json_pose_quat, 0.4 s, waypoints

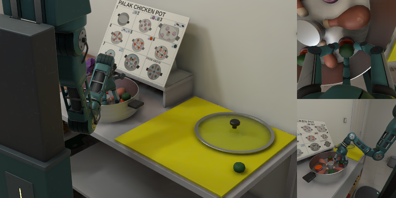R 435 133 47, 0 0 -100, -76 -65 0, 44, tips 0 -31 152, 27 15 152, -26 15 152. Base. Camera -947 -932 978, 76 47 -46, 53 -85 1
{"arm": {"position": [0.435, 0.133, 0.047], "rotation": [0.001, 0.909, -0.417, -0.001], "gripper": 0.044, "thumb": [0.000, -0.031, 0.152], "index": [0.027, 0.015, 0.152], "middle": [-0.026, 0.015, 0.152]}, "base": [0.000, 0.000, 0.000]}

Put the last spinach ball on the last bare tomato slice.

{"arm": {"position": [0.437, 0.132, 0.073], "gripper": 0.045, "middle": [-0.027, 0.015, 0.152]}}
